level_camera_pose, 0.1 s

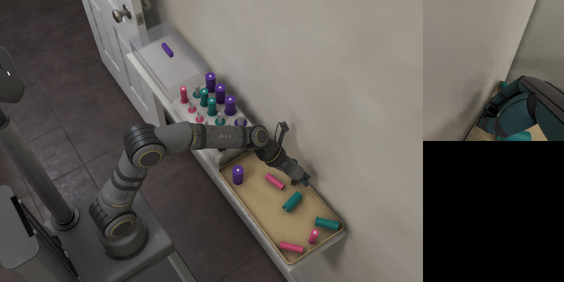R 213 1262 707, 42 86 28, 55 0 -83, 9, tips 12 28 104, 17 49 106, 4 50 104. Base. Camera 1347, -4 83 55, 100 4 0
R553815427542586528555500417009t500500500i500500500m500500500 B500500500

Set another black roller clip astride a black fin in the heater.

R543810439542587527555499416000t501514495i499490496m500496498
